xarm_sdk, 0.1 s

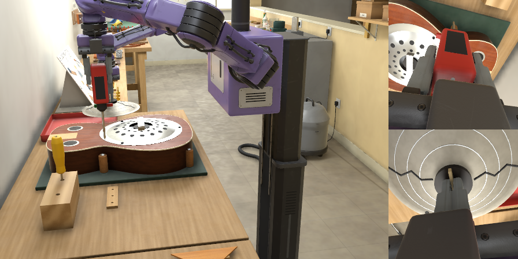R 504 -364 118, -1 0 -100, 100 -1 -1, 3. L 508 195 309, 0 0 -100, 100 5 0, 46. Base. Camera 439 1378 552, -15 -93 -32, -99 17 -2
right.set_servo_cartesian([503.8, -364.3, 118.0, -179.1, 0.0, 89.3])
right.set_gripper_position(28)
left.set_servo_cartesian([508.4, 194.5, 308.8, 180.0, 0.2, 92.6])
left.set_gripper_position(419)
base.move(0.0, 0.0, 0.0)

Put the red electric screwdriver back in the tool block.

right.set_servo_cartesian([577.7, -362.4, 116.7, -179.9, 0.1, 89.4])
right.set_gripper_position(0)
left.set_servo_cartesian([546.3, 254.1, 309.7, 179.7, -0.2, 91.6])
left.set_gripper_position(327)
